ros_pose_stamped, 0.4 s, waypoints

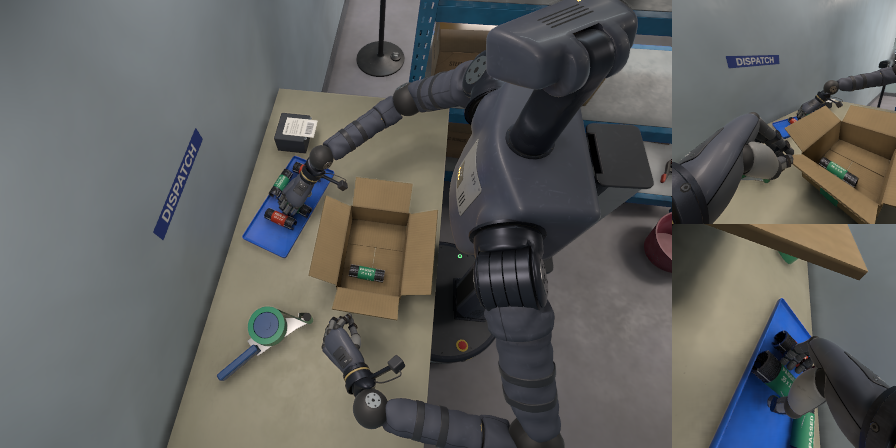R 574 -134 30, 30 -16 -94, 47 88 0, 51, tips 15 14 125, 21 80 126, 4 80 125, -12 80 121, -28 82 110. L 354 266 212, -5 -67 -74, -82 46 -35, 0, tips 15 -41 124, 21 -51 126, 4 -49 124, -12 -51 122, -28 -53 110. Base. Camera 303 437 1164, 11 -41 -91, -99 -11 -7
right_pose: {position: {x: 0.5740, y: -0.1340, z: 0.0297}, orientation: {x: 0.241, y: 0.955, z: -0.043, w: 0.167}}
right_gripper: {position: 0.0507}
right_thumb: {thumb_x: 0.0151, thumb_y: 0.0139, thumb_z: 0.1247}
right_index: {index_x: 0.0206, index_y: 0.0796, index_z: 0.1259}
right_middle: {middle_x: 0.0041, middle_y: 0.0797, middle_z: 0.1255}
right_ring: {ring_x: -0.0123, ring_y: 0.0803, ring_z: 0.1212}
right_little: {little_x: -0.0279, little_y: 0.0819, little_z: 0.1095}
left_pose: {position: {x: 0.3536, y: 0.2658, z: 0.2123}, orientation: {x: 0.421, y: -0.833, z: 0.306, w: 0.186}}
left_gripper: {position: 0.0000}
left_thumb: {thumb_x: 0.0148, thumb_y: -0.0410, thumb_z: 0.1238}
left_index: {index_x: 0.0212, index_y: -0.0510, index_z: 0.1257}
left_middle: {middle_x: 0.0042, middle_y: -0.0493, middle_z: 0.1244}
left_ring: {ring_x: -0.0123, ring_y: -0.0512, ring_z: 0.1217}
left_little: {little_x: -0.0278, little_y: -0.0532, little_z: 0.1096}
base: {forward: 0.0000, left: 0.0000, turn_left: 0.000}

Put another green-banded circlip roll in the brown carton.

right_pose: {position: {x: 0.5745, y: -0.1339, z: 0.0276}, orientation: {x: 0.241, y: 0.955, z: -0.043, w: 0.167}}
right_gripper: {position: 0.0437}
right_thumb: {thumb_x: 0.0151, thumb_y: 0.0189, thumb_z: 0.1247}
right_index: {index_x: 0.0206, index_y: 0.0736, index_z: 0.1259}
right_middle: {middle_x: 0.0041, middle_y: 0.0746, middle_z: 0.1255}
right_ring: {ring_x: -0.0123, ring_y: 0.0753, ring_z: 0.1212}
right_little: {little_x: -0.0279, little_y: 0.0779, little_z: 0.1095}
left_pose: {position: {x: 0.3534, y: 0.2656, z: 0.2124}, orientation: {x: 0.421, y: -0.833, z: 0.306, w: 0.186}}
left_thumb: {thumb_x: 0.0147, thumb_y: -0.0441, thumb_z: 0.1226}
left_index: {index_x: 0.0205, index_y: -0.0477, index_z: 0.1247}
left_middle: {middle_x: 0.0043, middle_y: -0.0486, middle_z: 0.1240}
left_ring: {ring_x: -0.0123, ring_y: -0.0516, ring_z: 0.1217}
